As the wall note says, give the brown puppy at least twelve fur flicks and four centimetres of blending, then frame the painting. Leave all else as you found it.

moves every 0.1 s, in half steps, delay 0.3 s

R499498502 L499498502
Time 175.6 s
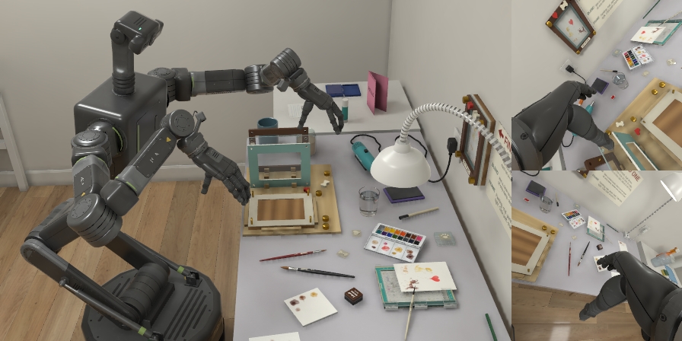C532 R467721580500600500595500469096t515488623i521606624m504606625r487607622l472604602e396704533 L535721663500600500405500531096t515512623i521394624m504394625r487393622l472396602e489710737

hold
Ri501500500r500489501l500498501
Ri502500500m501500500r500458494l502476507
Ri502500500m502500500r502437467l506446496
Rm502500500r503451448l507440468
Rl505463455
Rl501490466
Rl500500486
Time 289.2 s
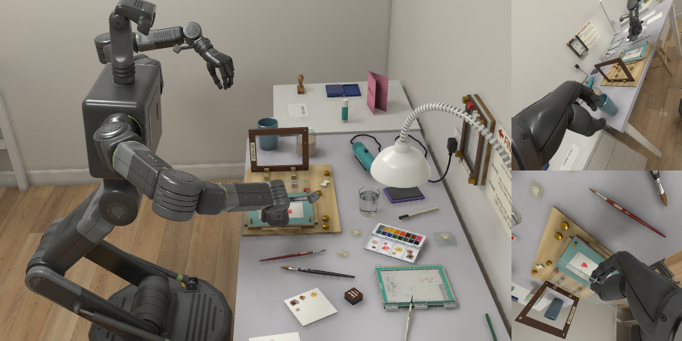C532 R504754616502518598500598482000t515542623i523553625m506553624r490543556l478542551e446687530 L457725762521596480430529565022t515472624i524435625m506435625r490459566l479461560e356691778

R502498500t508542472i494474485
hold
hold
R500500500
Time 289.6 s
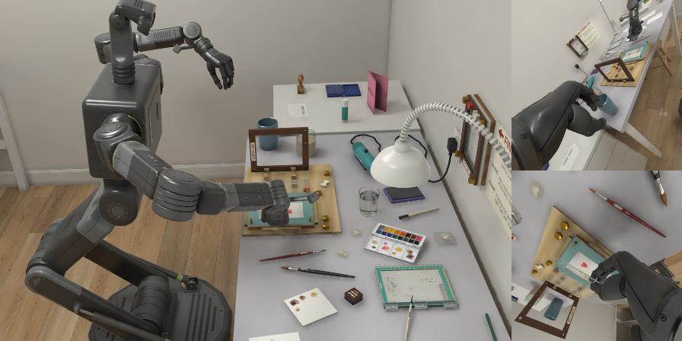C532 R504754616502518598500598482000t515542623i523553625m506553624r490543556l478542551e446687530 L457725762521596480430529565022t515472624i524435625m506435625r490459566l479461560e356691778

hold
hold
hold
hold
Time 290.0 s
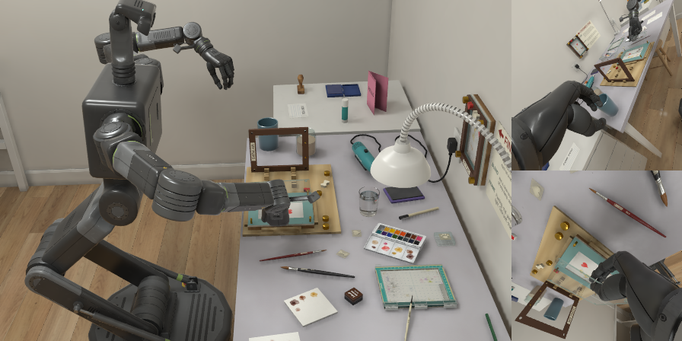C532 R504754616502518598500598482000t515542623i523553625m506553624r490543556l478542551e446687530 L457725762521596480430529565022t515472624i524435625m506435625r490459566l479461560e356691777

hold
R502512500502502501500
R504524499
R503526497500502502500
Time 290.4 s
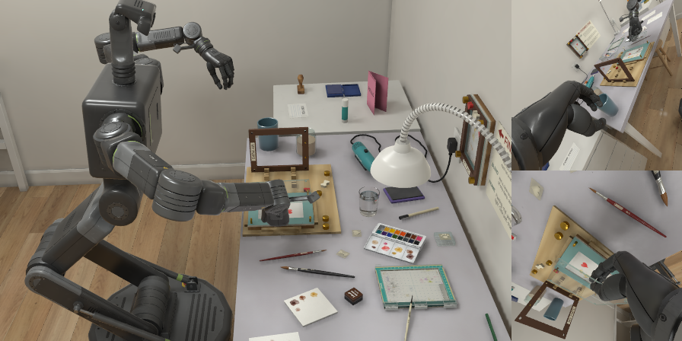C532 R504754616502518598500598482000t515542623i523553625m506553624r490543556l478542551e446687530 L457725762522596480430529565022t515472624i524435625m506435625r490459566l479461560e356691778

R503520497500502502500
hold
R502502500
hold
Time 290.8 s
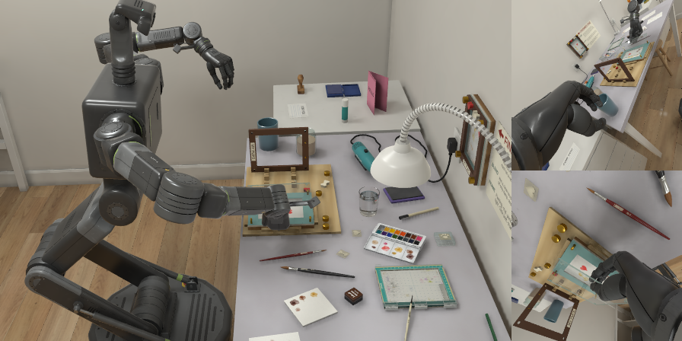C532 R504758616503517598499599483000t515542623i523553625m506553624r490543556l478542551e447690531 L457725762521596480430529565022t515472624i524435625m506435625r490459566l479461560e356691778

hold
hold
hold
hold
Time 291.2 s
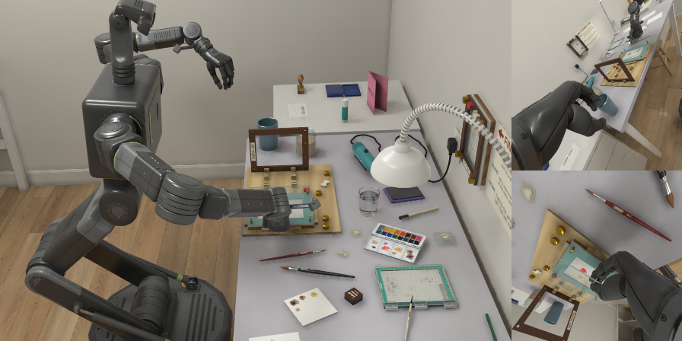C532 R505760616503517598498599483000t515542623i523553625m506553624r490543556l478542551e447690531 L457725762522596480430529565022t515472624i524435625m506435625r490459566l479461560e356691778

R500506498
R500510498502502500500
R502510500
R502506500
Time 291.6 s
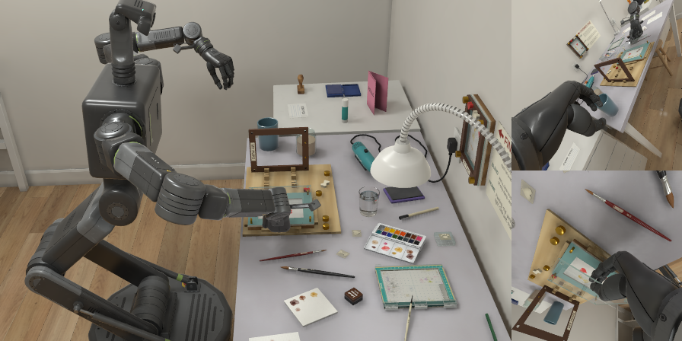C532 R505760616503517598498599483000t515542623i523553625m506553624r490543556l478542551e447690531 L457725762521596480430529565022t515472624i524435625m506435625r490459566l479461560e356691778

R500504502
R498502500
R498502499
hold
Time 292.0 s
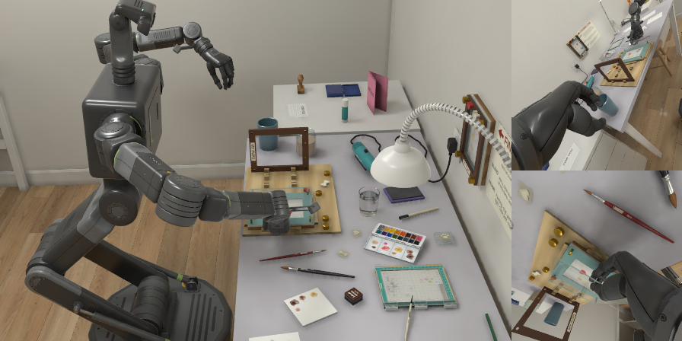C532 R505761616504517599499599483000t515542623i523553625m506553624r490543556l478542551e447692531 L457725762522596480430529565022t515472624i524435625m506435625r490459566l479461560e356691778

R501502496
hold
R502502500
hold
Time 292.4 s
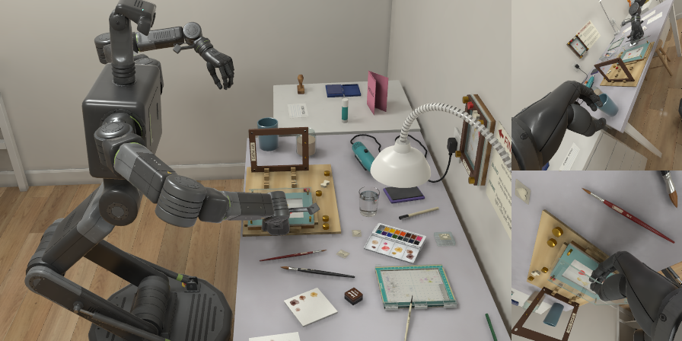C532 R504762616504517599499599483000t515542623i523553625m506553624r490543556l478542551e447692531 L457725762521596480430529565022t515472624i524435625m506435625r490459566l479461560e356691778

R502502500
R502504500
R500504500
hold
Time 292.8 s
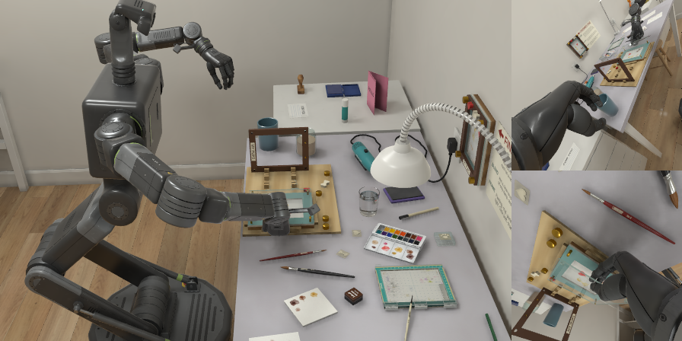C532 R504763616504517599498599483000t515542623i523553625m506553624r490543556l478542551e447692531 L457725762521596480430529565022t515472624i524435625m506435625r490459566l479461560e356691778

hold
hold
Rt507542473i494473484m499479487
hold
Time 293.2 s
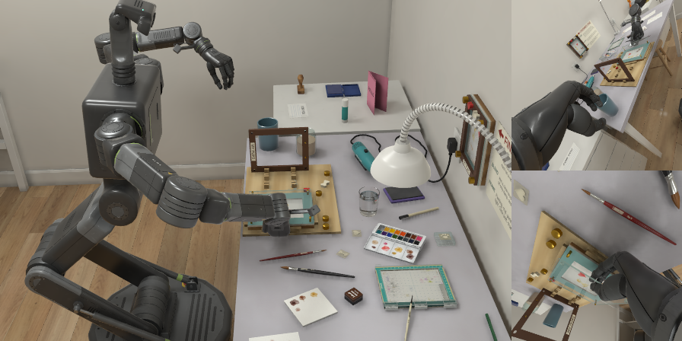C532 R504764616504517599499599483000t515542623i523553625m506553624r490543556l478542551e448693531 L457725762521596480430529565022t515472624i524435625m506435625r490459566l479461560e356691778

hold
R500496500496500501500
R500494500492500500500
R500494502492500500500
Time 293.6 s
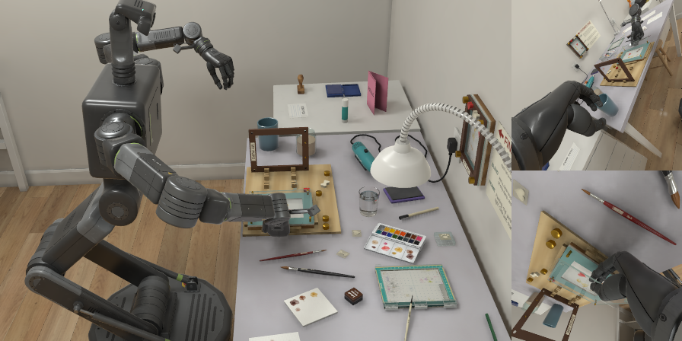C532 R504764616504517599499599483000t514542623i523553625m506553624r490543556l478542551e448693531 L457725762521596480430529565022t515472624i524435625m506435625r490459566l479461560e356691778

R500494502490500500500t505533482i495479489m499484491
R501488504482498500500t501512495i499493497m500494497e513472511
R501484504469494499500t500499500i500501500m499500500e521464520
R501492504461494501500i499501500m499501500e527464527
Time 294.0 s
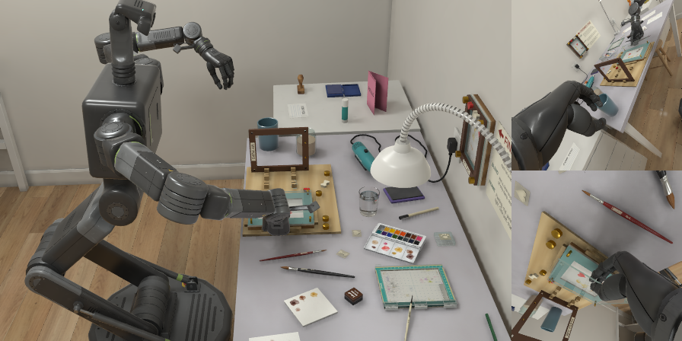C532 R504763616504521598498598479000t514542623i523553625m506553624r490543556l478542551e448690532 L457725762522596480430529565022t515472624i524435625m506435625r490459566l479461560e356691778

R501502506455498500500t500499500i499502500m500502500e532468534
R501508504453500501500t500499500i499502500m500502500e536472539
R501510504455500500500t500494500i500506500m500505500r500499501l500499501
R500510502463500500500t500492500i500508499m500508499r500499502
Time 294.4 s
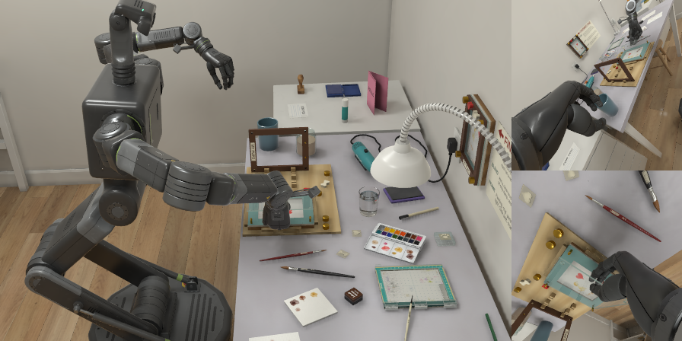C532 R504762617502536593499593464000t515539624i524554625m506554625r490543556l478542551e452684536 L457725762521596480430529565022t515472624i524435625m506435625r490459566l479461560e356691777

R500510500469500501500i501506500m500509500r500498506l500499504
R501508496478500501500m501507500r500499504l501497505
R501504494485500499500m501501500r500499507l501498505e509498512
R500502492489500498500m500497500r500499505l501499504
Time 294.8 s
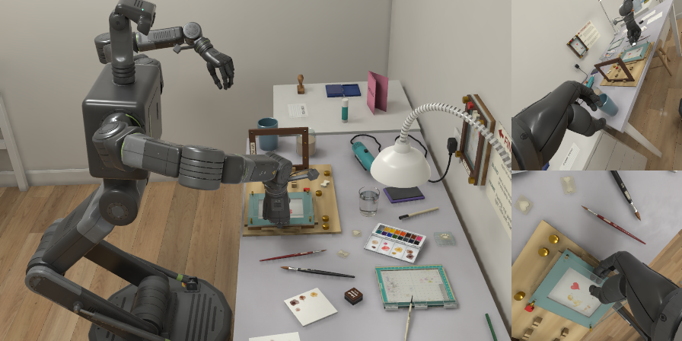C532 R504765617501566575499575434011t514534624i523561625m506561625r490542557l478541552e460677544 L457725762521596480430529565022t515472624i524435625m506435625r490459566l479461560e356690778

R500502492492500500500i500499500r500499503e502508500
R500504492r500500502
R500504490r500500501l500500501
R500502490
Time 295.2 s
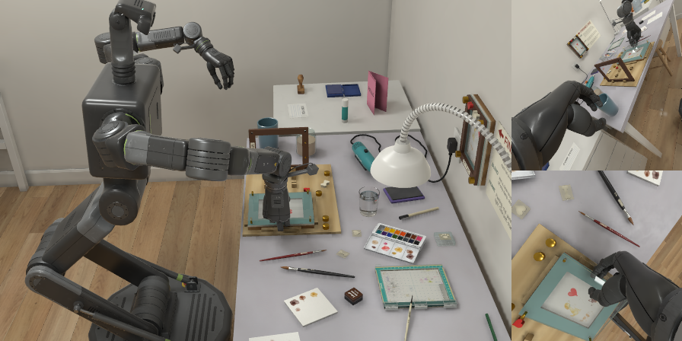C532 R504766616501575566499566425019t515531624i524564626m506565625r490540564l478539558e463676548 L457725762522596480430529565022t515472624i524435625m506435625r490459566l479461560e356690778

R500502490
R500504490
R500504490
R500502490
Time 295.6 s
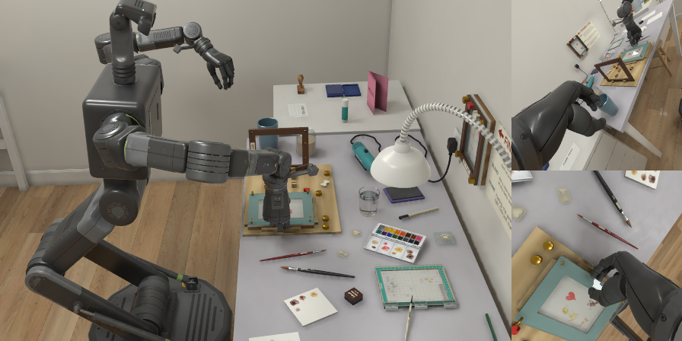C532 R504767615501576565499565424018t515531624i524563626m506564625r490540566l478539559e463677548 L457725762521596480430529565022t515472624i524435625m506435625r490459566l479461560e356691777

R501498487
R502496489
hold
hold
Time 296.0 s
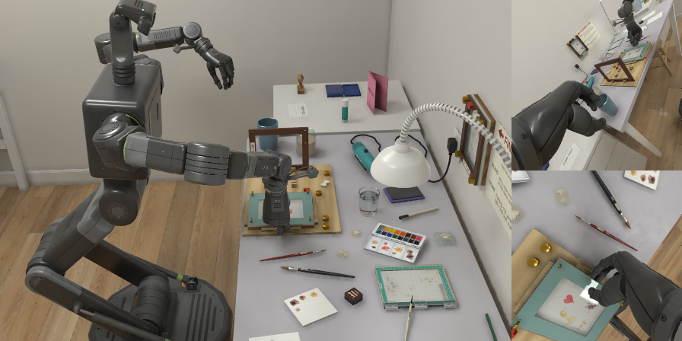C532 R504768613501576565499565424017t515531624i524563626m506563625r490540566l478539559e462678547 L457725762521596480430529565022t515472624i524435625m506435625r490459566l479461560e356691777

hold
R501470498499492496500t500495500i500505500m500505500 L552496492504474509500
R505444495499482494500 L601492485506448519500
R512446491497466488500 L618490477507442521500
